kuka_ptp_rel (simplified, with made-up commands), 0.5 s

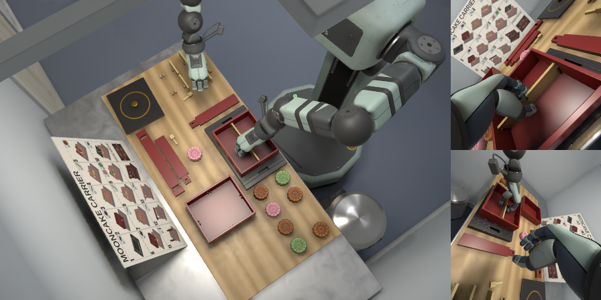R joints 146 18 -15 122 -30 -9 -68, 443 -221 175, 0 0 -100, 61 80 0, 22, tips 13 23 105, 18 57 105, 3 57 105, -10 57 102. L joints 106 7 49 108 39 29 -8, 460 -10 55, -8 -8 -99, -96 26 5, 15, tips 13 -26 104, 18 -54 105, 4 -54 104, -10 -55 102. Torso joints 816. Base. Camera 806 310 1351, -21 -26 -94, -72 69 -3

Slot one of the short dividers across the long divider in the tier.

R: PTP_REL {A1 -0.32, A2 1.82, A3 -2.56, A4 6.58, A5 2.08, A6 11.92, A7 3.00}
R: GRIP(10.4)
R: SET_thumb({thumb_x -0.2, thumb_y 7.7, thumb_z -2.0})
R: SET_index({index_x 0.0, index_y -2.5, index_z -0.5})
R: SET_middle({middle_x -0.2, middle_y -3.2, middle_z 0.0})
R: SET_ring({ring_x 0.0, ring_y -1.9, ring_z 0.0})
L: PTP_REL {A1 6.14, A2 5.82, A3 -0.05, A4 4.55, A5 -3.15, A6 -4.23, A7 -7.63}
L: GRIP(15.7)
L: SET_middle({middle_x -1.0, middle_y -0.2, middle_z 1.0})
